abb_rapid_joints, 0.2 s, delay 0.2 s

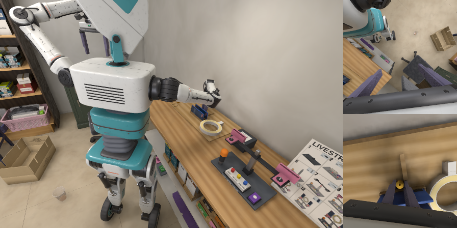R joints 57 48 -54 58 -113 87 71, 543 -457 31, 0 0 -100, -92 -38 0, 26. L joints -11 134 45 100 -40 104 -141, 339 281 472, 0 0 -100, 0 100 0, 128. Torso joints 400. Base. Camera -566 -356 720, 82 13 -56, 19 -98 6
T_ROB_R: MoveAbsJ [57.2,47.7,-54.4,57.8,-113.4,86.6,71.4], vmax, fine, tool0;
T_ROB_R: g_MoveTo 26.3;
T_ROB_L: MoveAbsJ [-10.9,134.5,45.0,99.9,-40.4,103.7,-141.0], vmax, fine, tool0;
T_ROB_L: g_MoveTo 128.0;
Set_torso [400.0];
Set_base [0.0,0.0,0.0];

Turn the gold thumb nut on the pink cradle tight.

T_ROB_R: MoveAbsJ [62.3,53.3,-52.5,66.3,-110.4,96.3,73.6], vmax, fine, tool0;
T_ROB_R: g_MoveTo 17.6;
